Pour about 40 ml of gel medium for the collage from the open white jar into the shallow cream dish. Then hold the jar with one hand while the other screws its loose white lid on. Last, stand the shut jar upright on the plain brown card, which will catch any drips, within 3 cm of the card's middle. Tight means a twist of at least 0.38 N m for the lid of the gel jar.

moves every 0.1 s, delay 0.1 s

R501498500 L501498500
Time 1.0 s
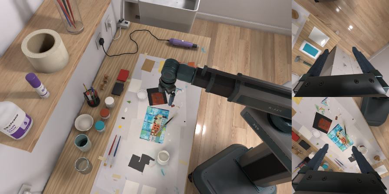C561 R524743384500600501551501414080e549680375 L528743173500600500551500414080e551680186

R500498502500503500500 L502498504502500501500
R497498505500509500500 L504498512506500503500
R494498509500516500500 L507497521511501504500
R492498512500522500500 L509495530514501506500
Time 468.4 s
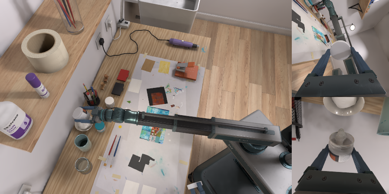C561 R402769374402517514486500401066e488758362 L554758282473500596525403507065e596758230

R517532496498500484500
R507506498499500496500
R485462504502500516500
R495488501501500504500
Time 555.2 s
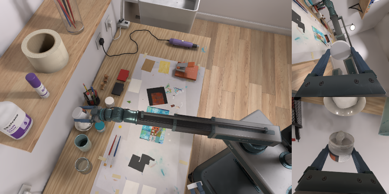C561 R403775374404526513486500401066e489758362 L554758282473500596525403507065e596758230

R493474502502500511500
R488460503503500518500
R504498499500500500500
R521539494497500481500
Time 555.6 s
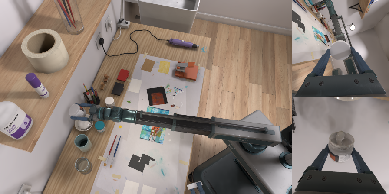C561 R401769374402517513487500401066e488758362 L554758282473500596525403507065e596758230

R508509498499500495500
R486463504502500516500
R496488502501500505500
R517532496498500484500
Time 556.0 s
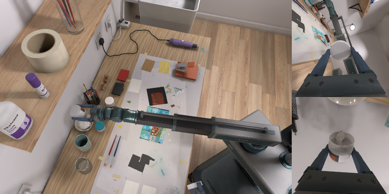C561 R402770374402518513487500401066e488758362 L554758282473500596525403507065e596758230

R507506498499500496500
R486462504502500517500
R496488502501500505500
R517532496498500484500
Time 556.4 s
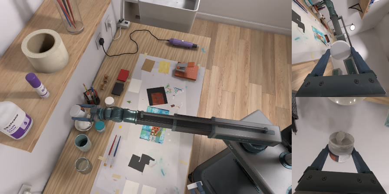C561 R402770374402517513487500401066e488758362 L554758282473500596525403507065e596758230

R507507498499500496500
R485463504502500516500
R495488502501500505500
R517532496498500484500
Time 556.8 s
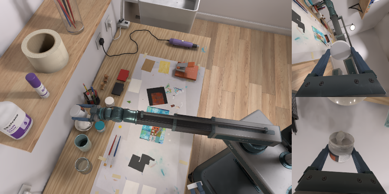C561 R402770374402518513487500401066e488758362 L554758282473500596525403507065e596758230

R508506498500500496500
R486462504502500517500
R495488501501500505500
R516532496498500484500
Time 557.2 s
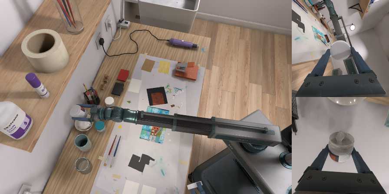C561 R402770374402517513487500401066e488758362 L554758282473500596525403507065e596758230

R507507498499500496500
R486463504502500516500
R495488502501500505500
R516532496498500484500
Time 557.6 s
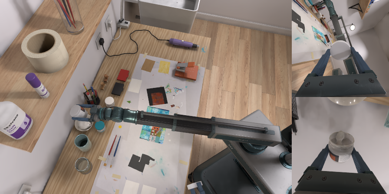C561 R402770374402518513487500401066e488758362 L554758282473500596525403507065e596758230

R507506498499500496500
R486462504502500517500
R496488502501500505500
R517532496498500484500
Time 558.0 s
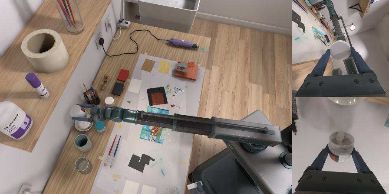C561 R402770374402518513487500401066e488758362 L554758282473500596525403507065e596758230

R507507498500500496500
R485462504502500516500
R495488502501500505500
R517532496498500484500
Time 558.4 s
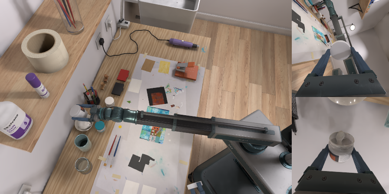C561 R402770374402518513487500401066e488758362 L554758282473500596525403507065e596758230

R507507498499500496500
R486462504502501517500
R495488502501500505500
R517532495498500484500
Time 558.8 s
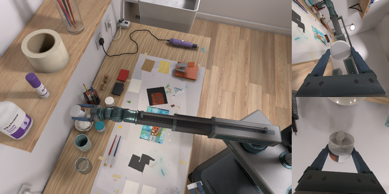C561 R402770374402517513486500401066e488758362 L554758282473500596525403507065e596758230

R507507498499500496500
R486462504502500516500
R495488502501500505500
R517532496498500484500
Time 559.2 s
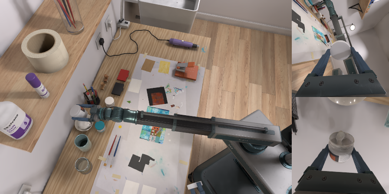C561 R402770374402518513487500401066e488758362 L554758282473500596525403507065e596758230

R507507498499500496500
R486462504502500516500
R495488501501500505500
R517532496498500484500
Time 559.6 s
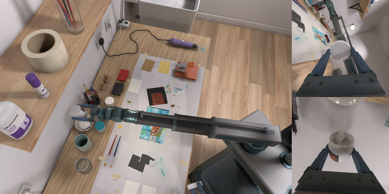C561 R402770374402518513487500401066e488758362 L554758282473500596525403507065e596758230

R507506498500500496500
R486462504502500517500
R495488501500500505500
R517532496498500484500
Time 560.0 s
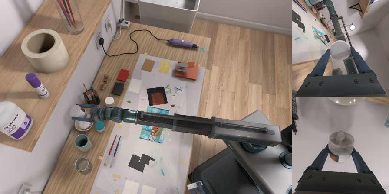C561 R402770374402517513487499401066e488758362 L554758282473500596525403507065e596758230

R507507498500500496500
R486462505502500516500
R495488502501500505500
R516532496498500484500
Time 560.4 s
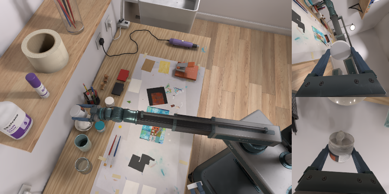C561 R402770374402517513487500401066e488758362 L554758282473500596525403507065e596758230

R507507498499500496500
R486462504502500516500
R495488502501500505500
R517532496498500484500
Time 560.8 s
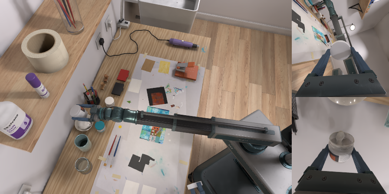C561 R402770374402518513487500401066e488758362 L554758282473500596525403507065e596758230

R507507498499500496500
R485460504502500517500
R488476504502500510500
R506516499499500491500
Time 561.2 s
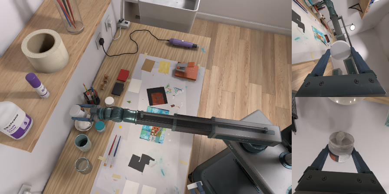C561 R401768374402515513487500401066e488758362 L554758282473500596525403507065e596758230

R512525497498500487500
R507511498
hold
hold
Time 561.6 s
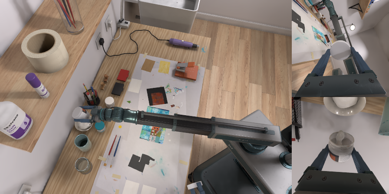C561 R404775374404526513487499401066e489758362 L554758282473500596525403507065e596758230

hold
hold
hold
hold
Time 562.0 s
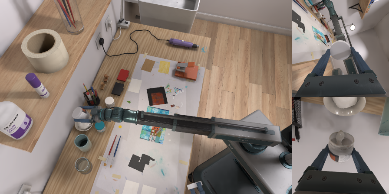C561 R404775374404526513487499401066e489758362 L554758282473500596525403507065e596758230

R492474502502500511500
R488460503503501518500
R504498499500500500500
R522539494497500481500
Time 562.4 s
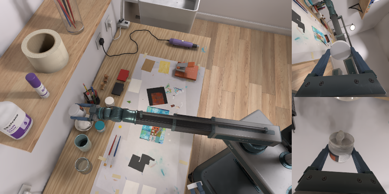C561 R401769374402517513486500401066e488758362 L554758282473500596525403507065e596758230

R508509498499500495500
R486463504502500516500
R495488502501500505500
R517532496498500484500
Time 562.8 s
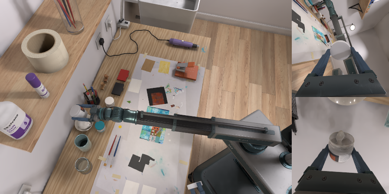C561 R402770374402517513487500401066e488758362 L554758282473500596525403507065e596758230

R507507498499500496500
R486462504502500516500
R495488502501500505500
R517532496498500484500
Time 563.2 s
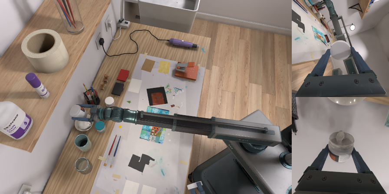C561 R402770374402517513487500401066e488758362 L554758282473500596525403507065e596758230

R507507498500500496500
R486462504502500516500
R495488501500500505500
R517532496498500484500
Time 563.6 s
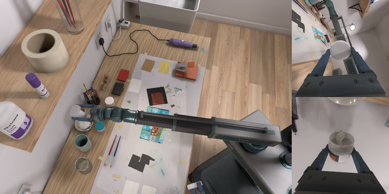C561 R402770374402518513487499401066e488758362 L554758282473500596525403507065e596758230

R507506498500500496500
R486462504502500517500
R495488502500500505500
R517532496498500484500
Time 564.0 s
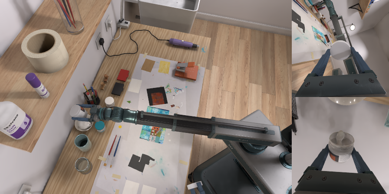C561 R402770374402517513487499401066e488758362 L554758282473500596525403507065e596758230

R507507498500500496500
R486463504502500516500
R495488502501500505500
R517532496498500484500
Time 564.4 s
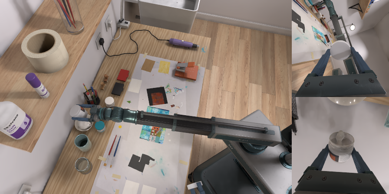C561 R402770374402518513487500401066e488758362 L554758282473500596525403507065e596758230

R507506498499500496500
R486462504502500517500
R495488502501500505500
R517532496498500484500
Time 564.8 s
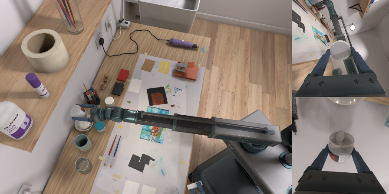C561 R402770374402517513487500401066e488758362 L554758282473500596525403507065e596758230

R507507498500500496500
R486462504502500516500
R495488502500500505500
R517532496498500484500
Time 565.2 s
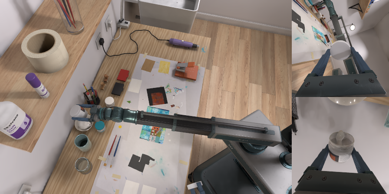C561 R402770374402518513487499401066e488758362 L554758282473500596525403507065e596758230

R507507498500500496500
R486462504502501516500
R495488502500500505500
R516532495498500484500
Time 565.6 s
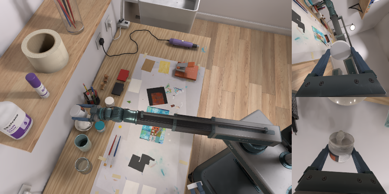C561 R402770374402518513486499401066e488758362 L554758282473500596525403507065e596758230

R507506498500500496500
R486462504502500516500
R495488502500500505500
R516532496498500484500
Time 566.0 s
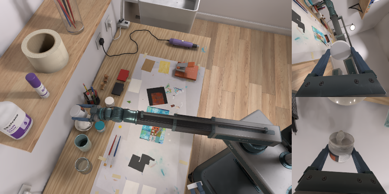C561 R402770374402518513487499401066e488758362 L554758282473500596525403507065e596758230

R507507498500500496500
R486462504503500516500
R495488502501500505500
R517532496498500484500
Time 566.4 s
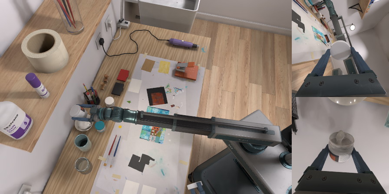C561 R402770374402518513487500401066e488758362 L554758282473500596525403507065e596758230

R508507498499500496500
R486462504502500517500
R495488502500500505500
R516532496498500484500
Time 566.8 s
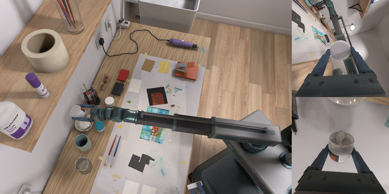C561 R402770374402517513487499401066e488758362 L554758282473500596525403507065e596758230

R507507498500500496500
R486462504502500516500
R495488501500500505500
R517532496498500484500
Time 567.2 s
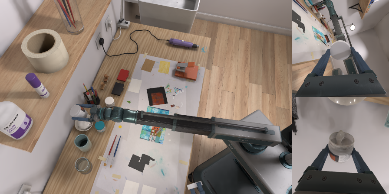C561 R402770374402518513487499401066e488758362 L554758282473500596525403507065e596758230

R507507498500500496500
R486462504502500516500
R495488502501500505500
R517532496498500484500
